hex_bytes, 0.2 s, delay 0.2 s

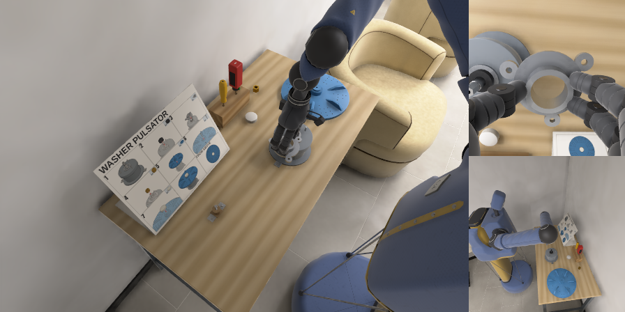R 170 753 574, -1 100 -1, -60 -1 -80, 44, tips 0 -33 176, 15 33 178, -15 34 178. Base. Camera 940, 0 82 57, 100 0 0

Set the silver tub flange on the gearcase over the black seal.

77560C7FC80B808898CE8800800800800800800800800800800800800
